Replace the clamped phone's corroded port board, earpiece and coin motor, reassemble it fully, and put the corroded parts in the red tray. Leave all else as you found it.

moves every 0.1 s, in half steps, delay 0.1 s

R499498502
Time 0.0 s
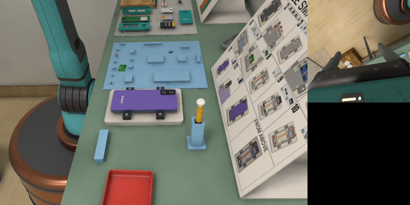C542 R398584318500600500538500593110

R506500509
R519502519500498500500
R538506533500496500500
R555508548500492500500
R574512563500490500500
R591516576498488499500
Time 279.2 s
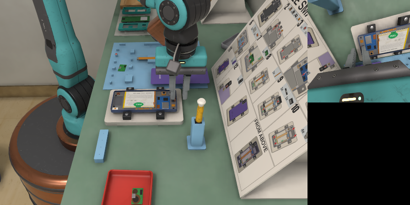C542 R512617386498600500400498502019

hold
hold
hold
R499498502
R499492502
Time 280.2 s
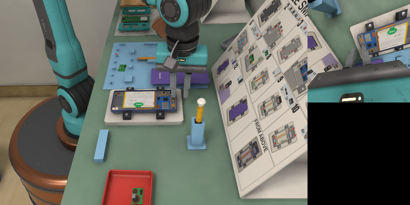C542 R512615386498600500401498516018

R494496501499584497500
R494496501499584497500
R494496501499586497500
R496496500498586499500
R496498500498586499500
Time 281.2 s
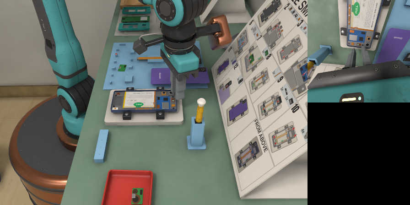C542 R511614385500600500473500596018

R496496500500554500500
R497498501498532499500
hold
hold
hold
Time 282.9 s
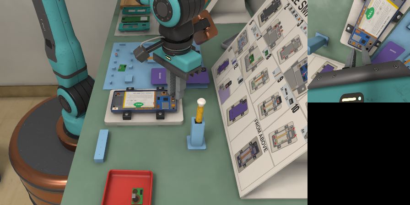C542 R510615386500600500433500574018

R496500502501416503500
R496500502499416502500
R498500503499418502500
R496500502500424500500
R496500502500444500500
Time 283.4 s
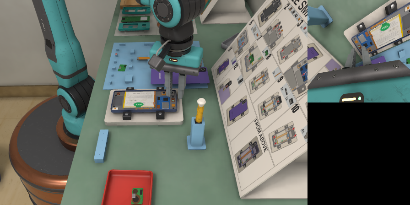C542 R509615386499600500404499527018

hold
hold
hold
hold
hold
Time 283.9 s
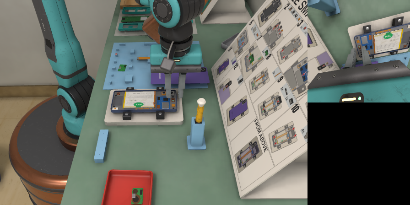C542 R509615386499600500400499502018

hold
R499506502
R499514502
R499518502
R499518502
R502510501
R504504500
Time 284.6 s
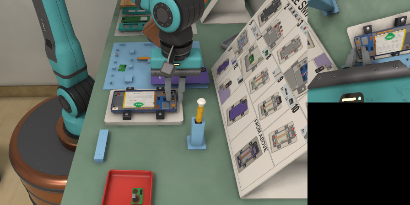C542 R509618386499600500400499502018

hold
hold
hold
hold
hold
R500496500
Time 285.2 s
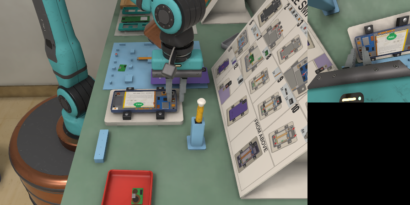C542 R509619386499600500400499502019

R502494501
hold
R502492501500500500500
hold
R502494501
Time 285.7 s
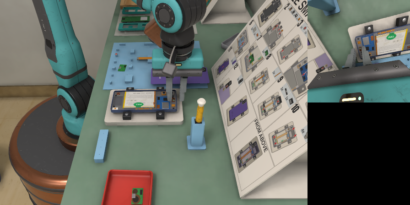C542 R510618386498600500400498502019

R503494502
hold
R503496502
R503496502
hold
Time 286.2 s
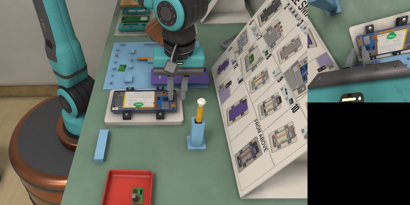C542 R510617386498600500400498502019

R503498502
R503498502
R504498500
R504498500
R504498500
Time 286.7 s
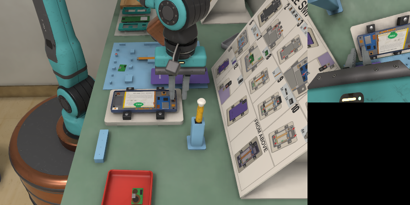C542 R511617386498600500400498502018

R503498502
R503498502
hold
hold
hold
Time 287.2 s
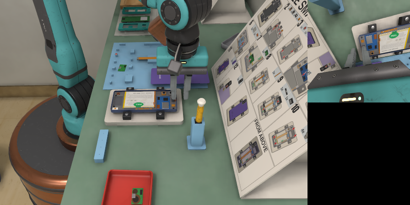C542 R512617386498600500400498502018

hold
hold
R502500501
R503500502
hold
hold
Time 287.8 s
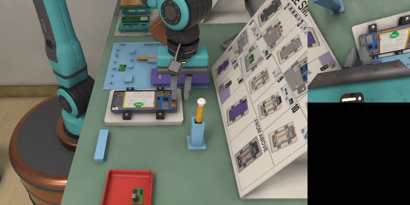C542 R512617386498600500400498502018

hold
hold
R499490502
R497484501500504500500
R497484501500524500500
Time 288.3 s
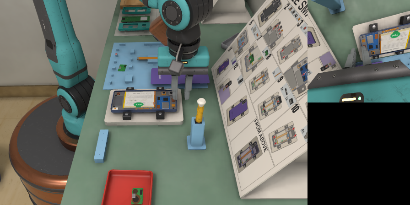C542 R513617386498600500400498502018

R496488500500550500500
R496494500500570500500
R494496501500580500500
R494496501498584499500
R494496501499586497500
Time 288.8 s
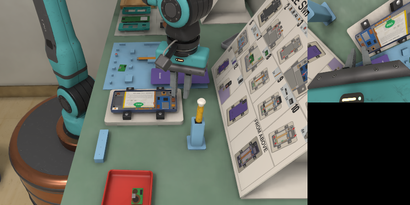C542 R512615386498600501407498537018

R494496501499586497500
R493496500499586497500
R493496500500584500500
R493496500498584499500
R494496501498584499500
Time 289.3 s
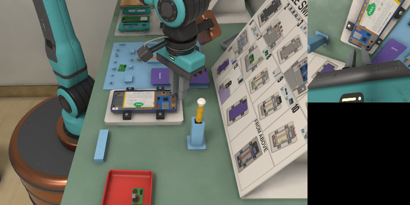C542 R511615386499600501442499582018

R494496501498586499500
R494496501498582499500
R493496500500576500500
R494496499500554500500
hold
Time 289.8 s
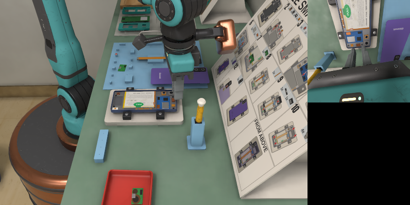C542 R510614385500600500493500600018

hold
R499498502
hold
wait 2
R486506503
R477512502
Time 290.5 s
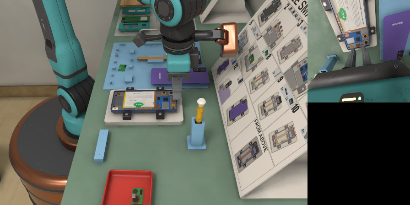C542 R510614385500600500502500600018

R475512503
hold
R492506502
R497508501
R499510502
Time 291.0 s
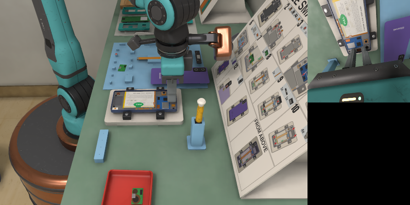C542 R507616385500600500502500600018

R499512502
hold
hold
hold
R499500502498500499494
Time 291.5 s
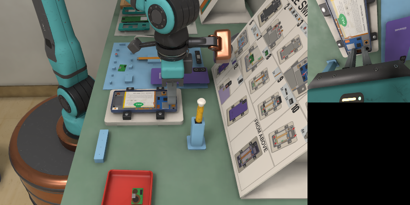C542 R507618385500600500502500600018

hold
R499500502498500499497
R499498502500500500500
R499498502500500500494
R499492502500500500494
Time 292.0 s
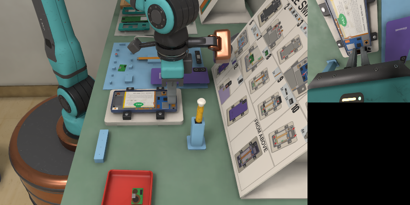C542 R507618385500600500502500600012

R499486502
R499474502
R497468501500500500509
R497472501
hold
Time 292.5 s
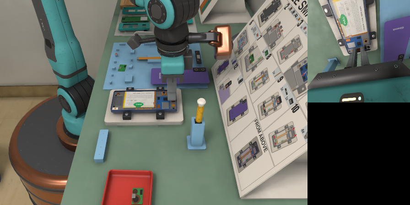C542 R507615385500600500502500600012

R499492502
hold
R499498502500500500506
R497500501500500507500
R497504501500500519500
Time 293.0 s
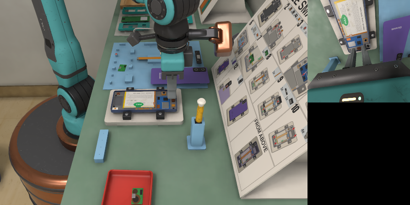C542 R507614385500600500502500600018

R500508500500500531500
R500508500501500536500
R500506500501500532500
hold
hold
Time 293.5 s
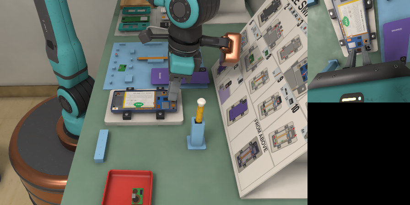C542 R507615385482598500502500600018

hold
hold
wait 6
R499504502
R499510502
R499514502
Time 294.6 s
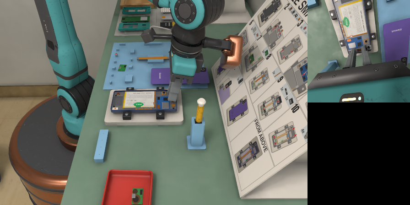C542 R507616385479598501502500600018

R499514502
hold
hold
hold
hold
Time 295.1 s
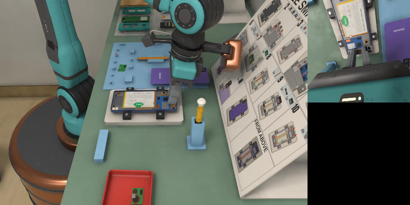C542 R507618385479598501502500600018

R499498502500500500494
hold
hold
hold
hold
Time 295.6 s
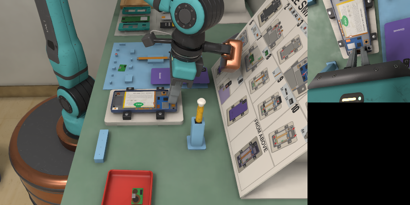C542 R507618385479598501502500600013

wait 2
R497494501
hold
R497490501499500497500
R497488501499500487500
R496484502498500477500
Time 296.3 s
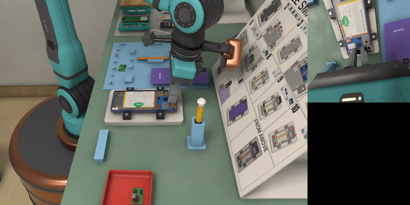C542 R507617385480598501502500600013

R496480502499502468500
R494478501498502466500
R497482501498500473500
R497488501499500483500
R499496502
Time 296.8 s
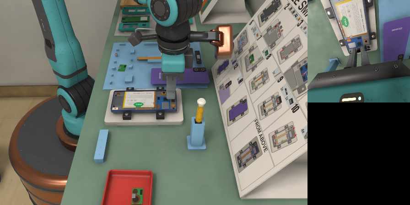C542 R506614385498600500503500600013

hold
hold
hold
R499482502
R497468498
R488458478
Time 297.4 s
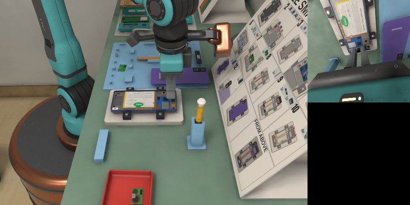C542 R507614385500600500503500600013

R477458455
R462470422
R451482398
R442492378
R437496371
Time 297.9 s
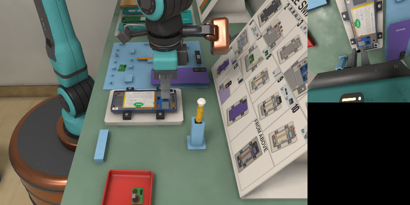C542 R502608376500600500502500600013

R436498365
R434498364
R434498364
R434500364
R435502367
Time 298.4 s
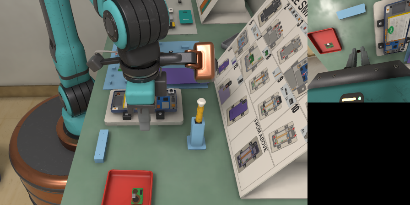C542 R491607351501600501503499600013

R439508375
R451528401
R466548434
R480556464
R491552485
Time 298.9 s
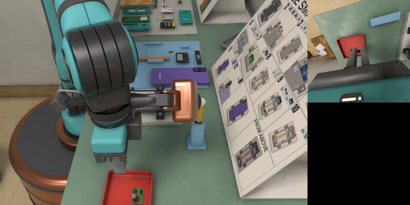C542 R480611328501600501503499600013

R496534495
hold
hold
hold
hold
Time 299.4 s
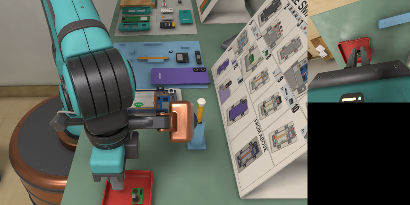C542 R479618326500600500503500600013

R498512503
R500526504
R500532504
R501526503
R499516502
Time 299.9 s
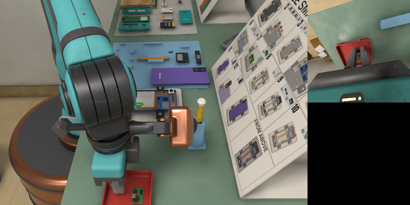C542 R479622326500600500503500600013

R499506502500500500505
hold
hold
hold
R499482502
R499464502
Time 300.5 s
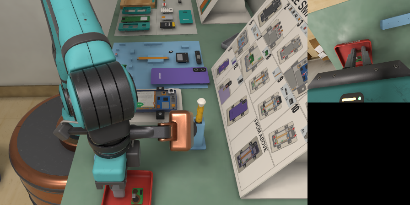C542 R479623326500600500503500600018

R499438502
R502420508500500500522
R512416534
R525424565
R541446601
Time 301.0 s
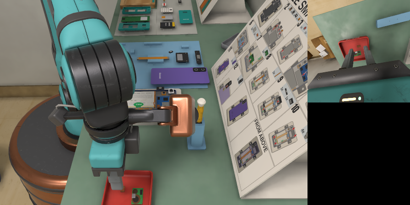C542 R480613327500600500503500600039

R550468623
R555486634
R557494639
R558498640
R560498642
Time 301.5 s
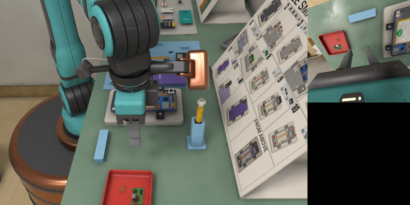C542 R489607349499600500503500600040

R559498643
R559498643
R558498640499500497500
R554502633
R546518611
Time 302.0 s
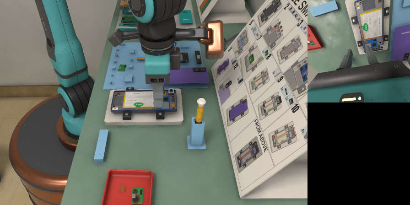C542 R500606375499600499503501600040

R534534585
R522546552
R510546525
R503534511
hold
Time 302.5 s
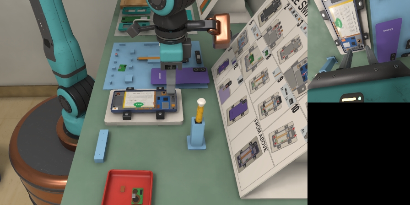C542 R507612391500600499503501600040

hold
hold
hold
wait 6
R498506499
R498512499
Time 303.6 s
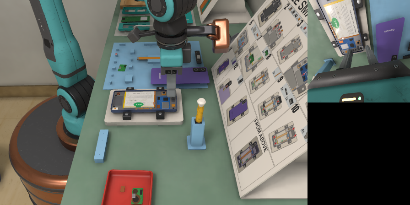C542 R507615391500600499503501600040

R498514499
R499512497
R499506497
R499502494
hold
